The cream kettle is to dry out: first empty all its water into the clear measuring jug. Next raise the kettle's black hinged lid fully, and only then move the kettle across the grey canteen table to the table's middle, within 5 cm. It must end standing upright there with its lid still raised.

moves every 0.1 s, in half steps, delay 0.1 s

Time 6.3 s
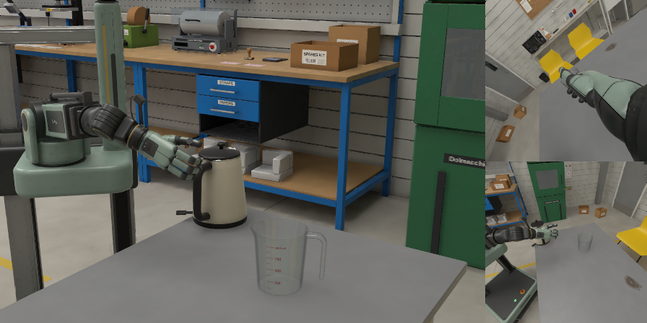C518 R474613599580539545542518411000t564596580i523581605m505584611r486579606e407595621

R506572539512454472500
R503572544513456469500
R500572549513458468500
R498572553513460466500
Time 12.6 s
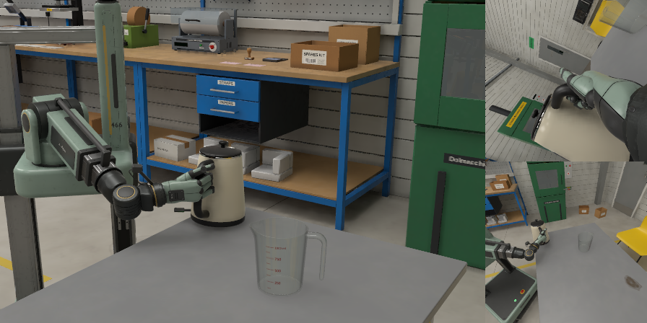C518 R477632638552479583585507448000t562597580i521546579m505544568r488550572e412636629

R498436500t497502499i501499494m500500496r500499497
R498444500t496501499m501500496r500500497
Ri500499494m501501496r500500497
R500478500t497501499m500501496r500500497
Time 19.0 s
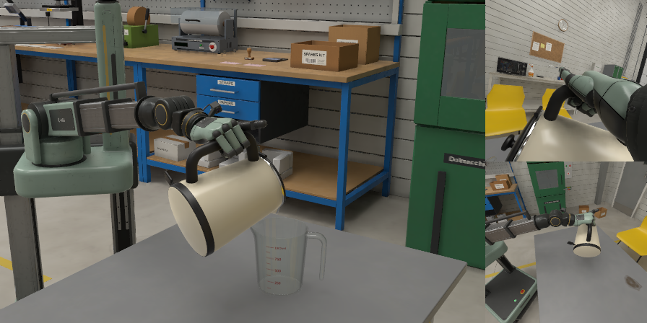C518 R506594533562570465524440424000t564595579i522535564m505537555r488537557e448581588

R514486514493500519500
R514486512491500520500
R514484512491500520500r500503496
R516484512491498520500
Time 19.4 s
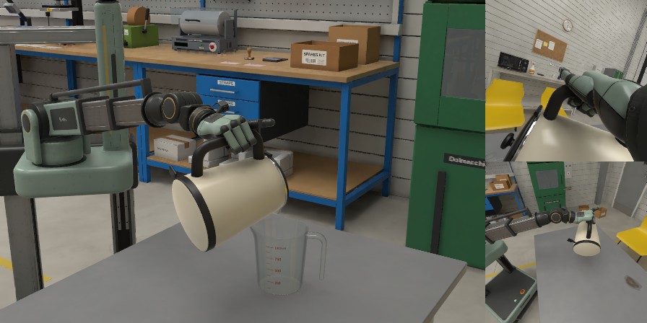C518 R509593535557573462528439426000t564595579i522535563m505537555r488537557e452579590

R516484514491500520500
R516486514491500522500
R514486514491500522500
R516486514491500520500
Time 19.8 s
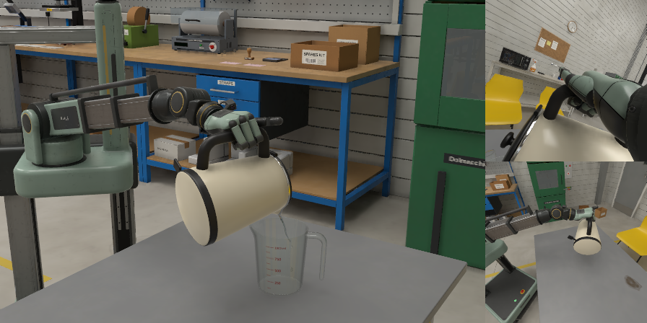C518 R511592536552575459533438429000t565595579i522535563m505536555r488537557e455578592

R516486514491500520500
R516486514493500519500
R516486512491500520500
R516486514491500520500r499503496
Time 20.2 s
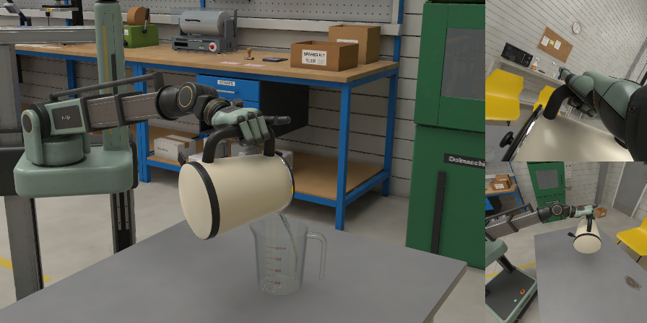C518 R514592538546577455537438431000t565595579i522535563m505536555r488537557e459576594

R516488514491500522500
R516488514491500522500
R516488514491500522500r500503496
R516488514491500520500
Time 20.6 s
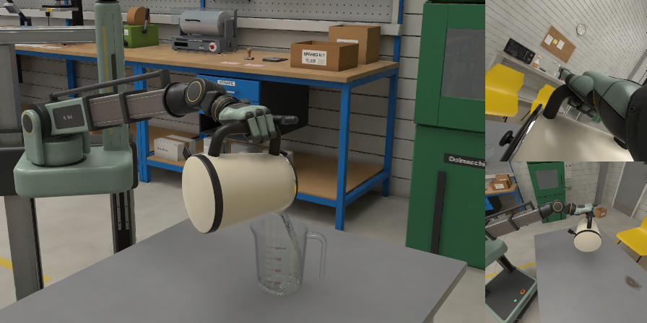C518 R517591540540578452542438434000t565595579i522535563m505536555r488536556e463575596

R516488514491500520500
R518488513491500520500r500503496
R519488515491500522500
R521488517489500522500
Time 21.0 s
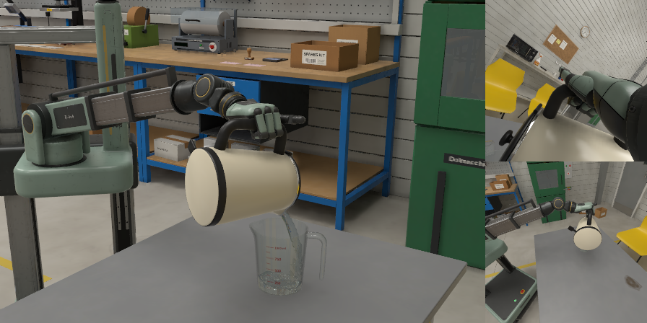C518 R520591541535578449546438437000t565595579i522535563m505536555r488536556e467573598

R523490519490500524500
R525490518488500526500
R527492518486500529500
R529492520486500529500
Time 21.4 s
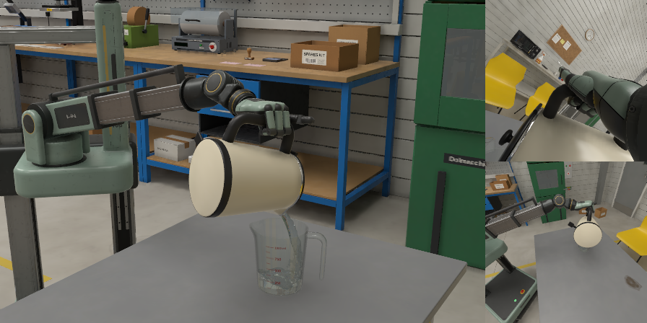C518 R523590543527579445552439440000t565595579i522535563m505536555r488536556e472572601

R532494521486500529500
R528494520488500526500
R523496517489500522500
R516494514493500517500
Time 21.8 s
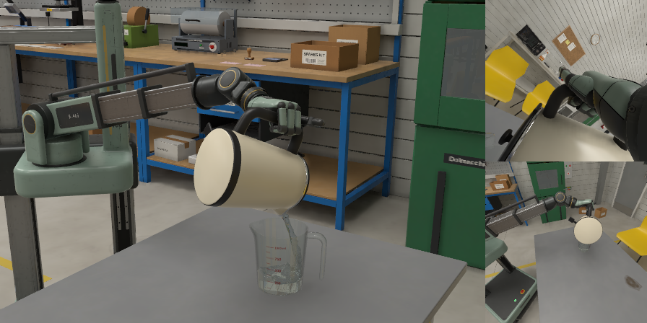C518 R527590546519578440558442443000t565595579i522535563m505536555r488536556e478572604

hold
R503494504i500501497
hold
hold
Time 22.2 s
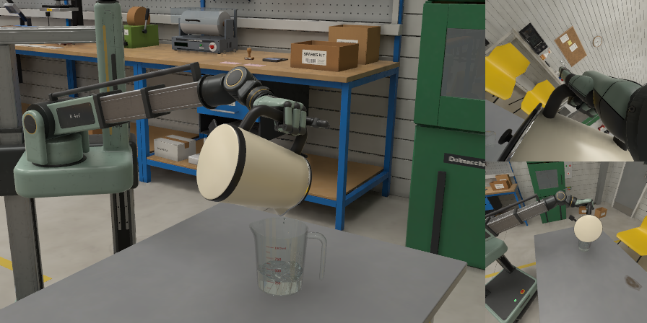C518 R529590547515577438561443445000t565595579i522535563m505536555r488536556e481571606

hold
hold
hold
hold
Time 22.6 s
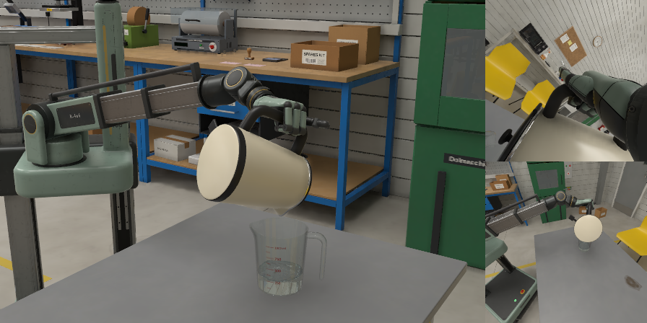C518 R529591547515577438561443445000t565595579i522535563m505536555r488536556e481572606

hold
R496492503
hold
hold
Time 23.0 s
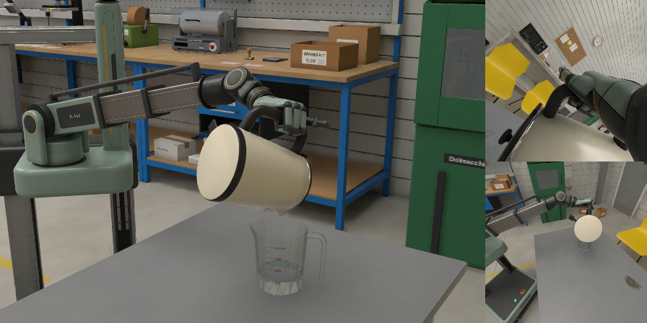C518 R529590547515577438561443445000t565595579i522535563m505536555r488536556e481572606

hold
hold
hold
hold
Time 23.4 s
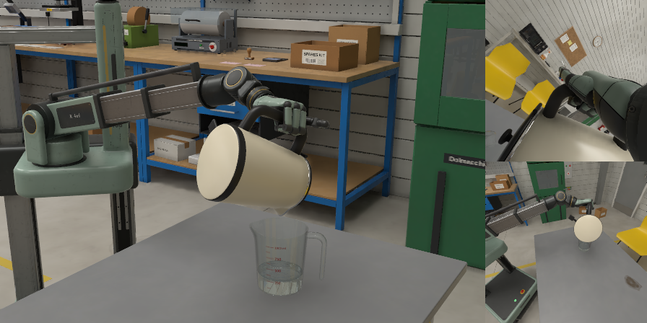C518 R529590547515577438561443445000t565595579i522535563m505536555r488536556e481571606

hold
hold
hold
hold
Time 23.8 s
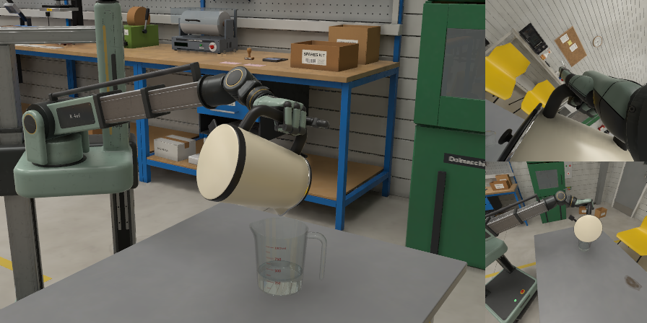C518 R529590547515577438561443445000t565595579i522535563m505536555r488536556e481571606

hold
R487492496502500498500
R476490490507500491500
R460490480513500480500
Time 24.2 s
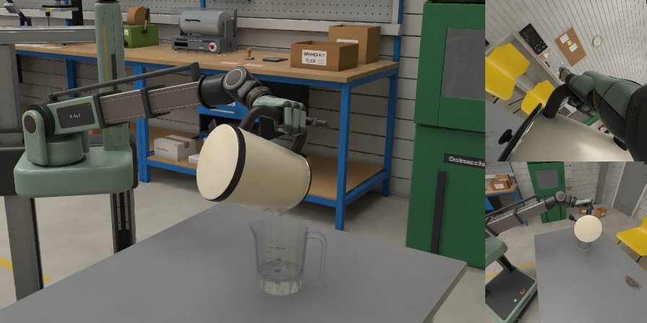C518 R529590547516577438561443445000t565595579i522535563m505536555r488536556e481572606

R447490472518500473500
R438490465523500466500
R433492464524500462500
R429494463526500459500
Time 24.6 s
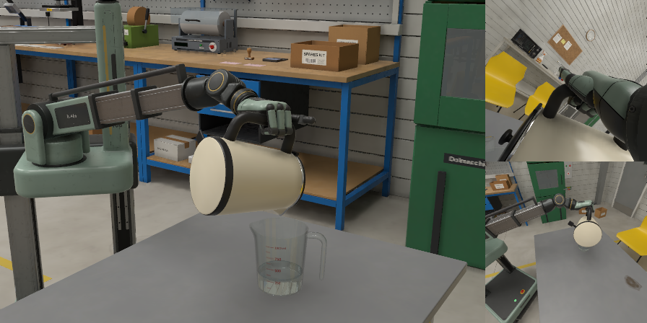C518 R522590543529579446551439439000t565595579i522535563m505536555r488536556e473572601

R429496461526500459500
R429500461526500457500r500503496
R431502462526500457500
R431506462526500457500
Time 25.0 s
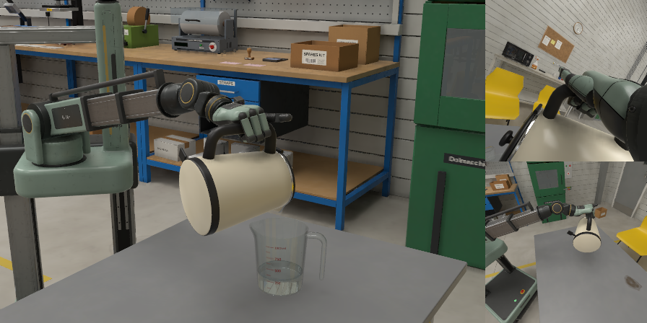C518 R513590538548576457536438431000t565595579i522535563m505536555r488536555e460574594

R431508464528500457500
R433510464526500457500
R435512464525500455500r499503496
R438516465521500456500
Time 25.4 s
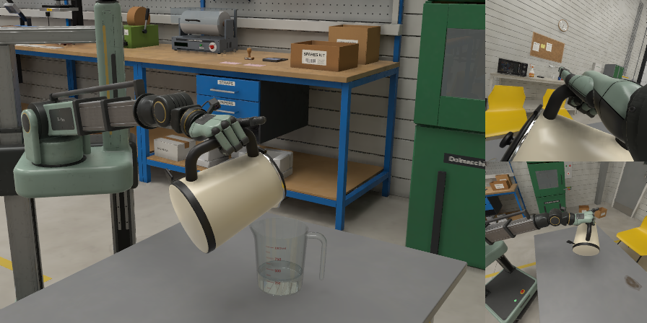C518 R504592533566568467522441422000t565595579i522535563m505536555r488536555e448580588

R440520465519498454500
R438522469519498452500
R435522476518498450500i500502498
R423524488520496450500
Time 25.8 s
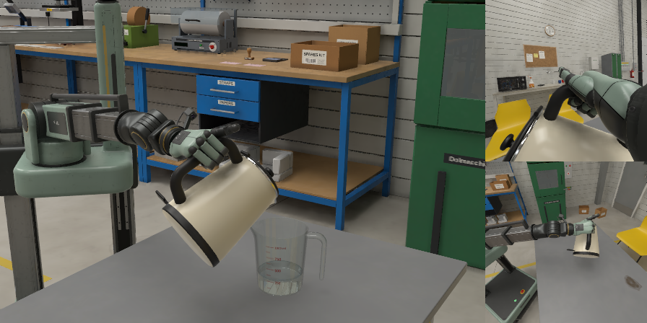C518 R497596528581552474508446416000t565595579i522535563m505536555r488536554e438588583

R414524504523494452500
R406524521525492453500
R404526536528488457500
R411526549528484459500
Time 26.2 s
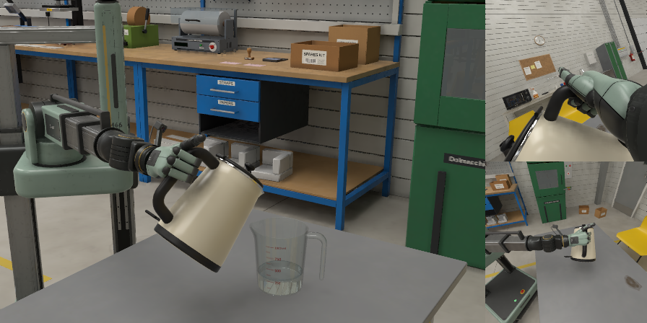C518 R485599528593532481498455411000t565595579i522535563m505536554r488536554e426598582

R418528558530480461500r500502496
R432530566530476461500
R445534576530474463500
R459536586531472467500
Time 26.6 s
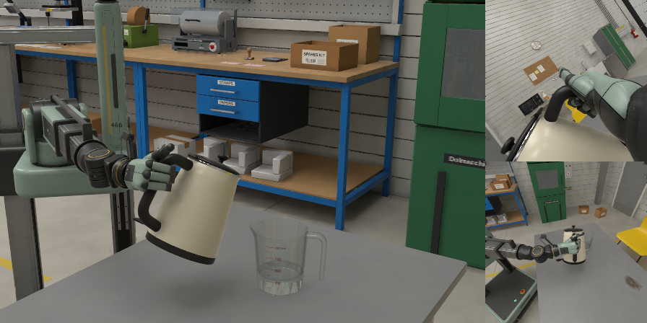C518 R473603537599514495499469405000t565595579i522534563m505536554r488536553e413607587

R475538595531468469500
R491540609532464473500
R505540619532462475500
R519540629529460479500
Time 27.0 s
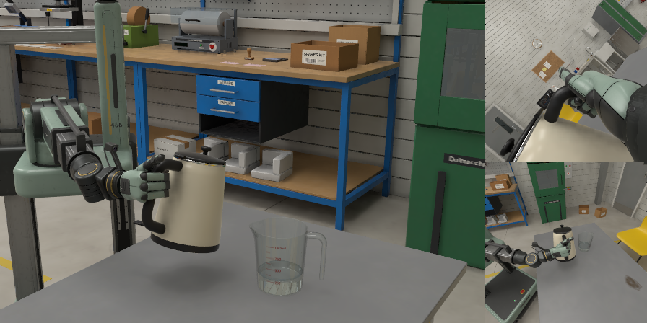C518 R470609552599497511511483402000t565595579i522534563m505536554r488536553e406616594

R530538635528460483500
R540536637524460488500
R549534638521460491500
R555532639519460493500
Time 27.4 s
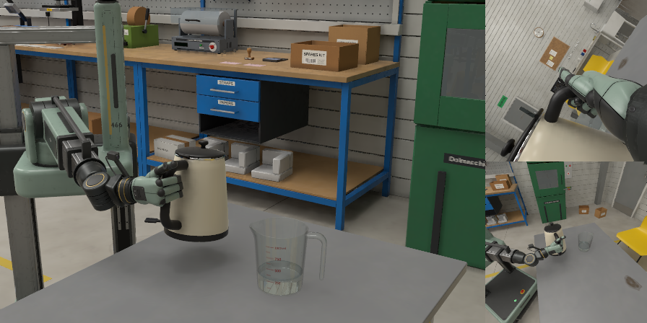C518 R474615573594485529529493404000t565595579i522534563m505536554r488536552e406623605

R558528636515462495500
R562528636514464498500
R566526633510464500500
R563528626508468501500
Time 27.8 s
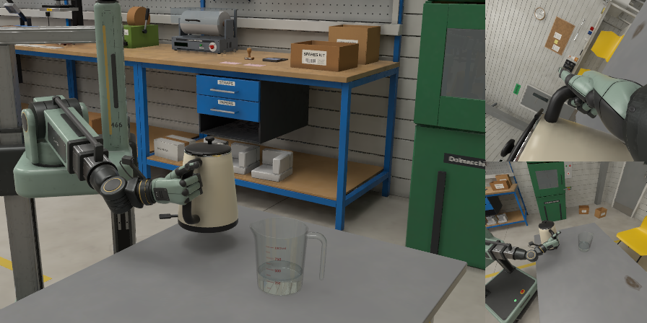C518 R482620594587479546546498411000t565595579i521534563m505536554r488536552e411628615

R558532610506472501500
R544538586506478501500
R532544562504484501500
R520544537
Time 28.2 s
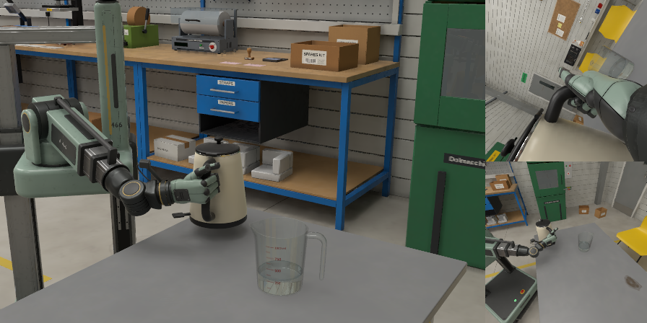C518 R490625611579478557558500418000t565595579i521534563m505536554r488536552e418632623

R512540522503492504500
R506532511
R503524506
R501516504
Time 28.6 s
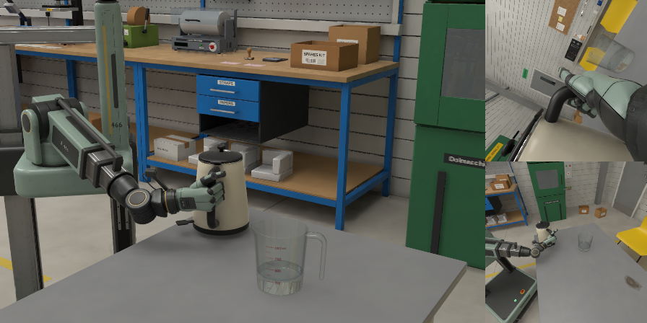C518 R492632615577478560561500421000t565595579i521534563m505536554r488536552e420638624

R500510502
R500504502504500501500
R500500500
R498498500506500499500
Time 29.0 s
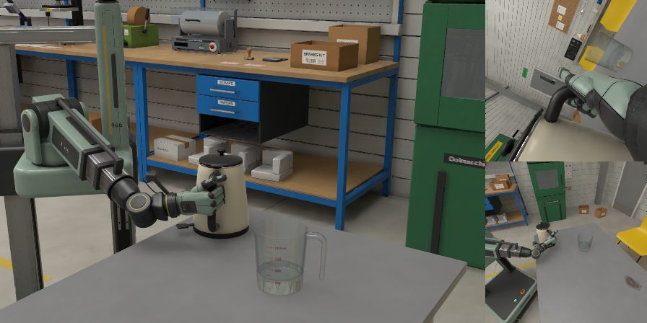C518 R493634615577478560561500421000t565595579i521534563m505536554r488536552e421640624

hold
hold
hold
R500500498
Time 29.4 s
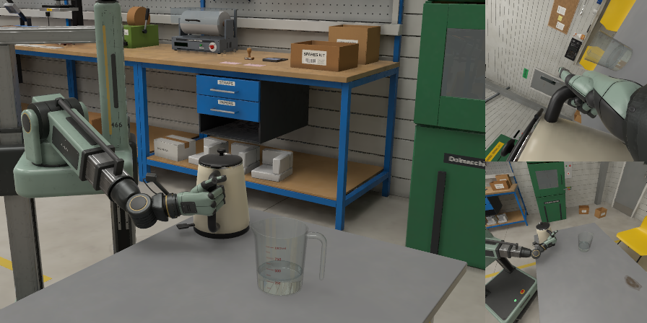C518 R492634615577477560561500421000t565595579i521534563m505536554r488536552e421640624

R500502498
hold
R500502500
hold
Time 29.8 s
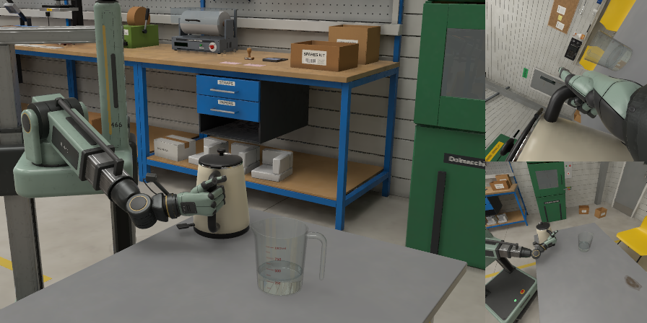C518 R492634615577478560561500421000t565595579i522534563m505536554r488536552e421641624

hold
R500496498502500502500
hold
hold
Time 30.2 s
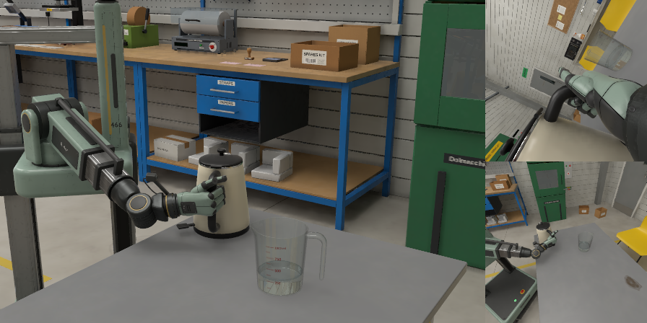C518 R493635615577479560562500421000t565595579i522534563m505536554r488536553e421640624

hold
R498496500503500504500
hold
hold
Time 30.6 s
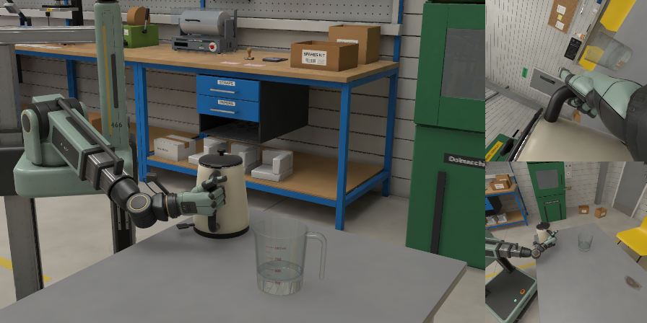C518 R493634615577479560561500421000t565595579i522534563m505536554r488536552e421640624

R500496498502500502500
R498496500
hold
R498496500503500504500
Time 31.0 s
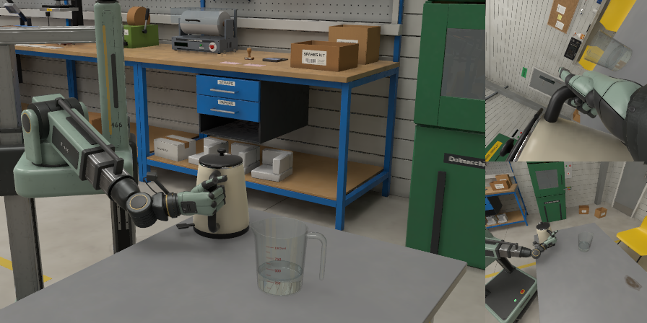C518 R493634615577479560561500421000t565595579i522534563m505536554r488536552e421640624

hold
hold
R498498498500500500500i500501498m500502499r500502499
Ri500507516m500503519r501502518
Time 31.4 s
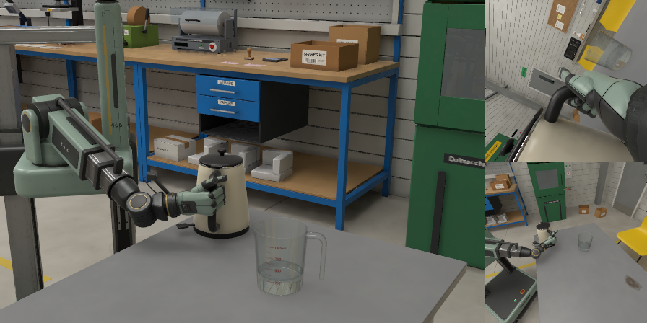C518 R493634615577479560561501421000t565595579i522534563m505536554r488536553e421640624

Ri501526535m500519544r500517541
Ri502544538m500543553r498542549
Ri502541524m500542535r498542533
Ri501520508m500530513r499523511
